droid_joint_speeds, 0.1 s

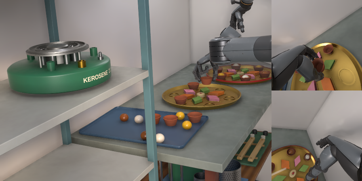R joints 68 79 -42 64 -117 82 -142, 657 -489 248, -1 1 -100, 77 -64 -2, 96, tips 17 -13 122, 29 106 123, 6 107 125, -18 107 121. L joints 83 20 -79 84 49 -91 104, 619 -91 82, 0 0 -100, -93 -36 0, 47, tips 17 -15 124, 26 -78 125, 6 -78 125, -13 -42 60. Torso joints 608. Base. Camera -270 1459 568, 62 -73 -29, -77 -63 -7

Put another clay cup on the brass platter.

[0.04, -0.01, 0.00, -0.03, -0.01, 0.03, -0.02, 0.00, 0.000, 0.000, 0.000, 0.000, 0.000, 0.000, 0.000, 0.000, 0.000, 0.000, 0.000, 0.000, 0.18, -0.42, -0.11, -0.26, 0.08, 0.11, 0.06, 0.66, 0.000, 0.000, 0.000, 0.000, 0.000, 0.000, 0.000, 0.000, 0.000, 0.000, 0.000, 0.000, -0.017, 0.000, 0.000, 0.00]
